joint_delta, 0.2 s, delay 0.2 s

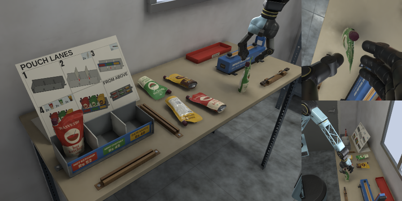R joints 47 32 -2 111 14 32 -69, 500 -459 178, 14 1 -99, 98 15 14, 31, tips 0 -28 176, 30 27 178, 0 27 178, -30 27 178. Torso joints 580. Base. Camera 197 632 642, 52 -64 -56, -78 -63 0

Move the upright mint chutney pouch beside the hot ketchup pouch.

R506526509504504470490489t500506500i500494500m500494500r500494500 B500500500
